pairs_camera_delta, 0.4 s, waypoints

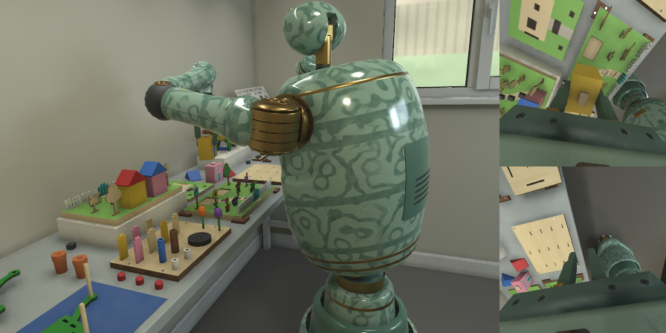R 231 -179 1486, 5 96 26, 92 5 -38, 22. L -140 -80 1224, 5 97 24, 98 -1 -17, 43. Base. Camera 420, -5 -97 -25

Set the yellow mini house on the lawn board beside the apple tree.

R: position x=+0 y=+0 z=+0 | L: position x=+34 y=+66 z=+68 rotation rx=+1.3 ry=+11.7 rz=+3.0 grip=-10
